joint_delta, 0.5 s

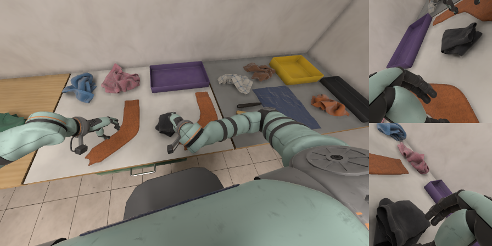R joints 45 38 -71 136 37 -116 118, 370 -54 917, 25 5 -97, 95 17 26, 40, tips 12 13 104, 17 65 106, 3 66 105. L joints 40 76 -50 129 75 -56 35, 395 202 931, 0 0 -100, -71 71 0, 35, tips 13 -15 104, 18 -63 106, 3 -64 105. Torso joints 285. Base. Head -15 55. Camera 103 -18 1397, 48 -15 -86, -26 -97 2

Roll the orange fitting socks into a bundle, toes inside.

R527592531475541603467479t501511498i500492499m500496499 L520453484510478456543490t500494500i500504499m500501500 B500500500
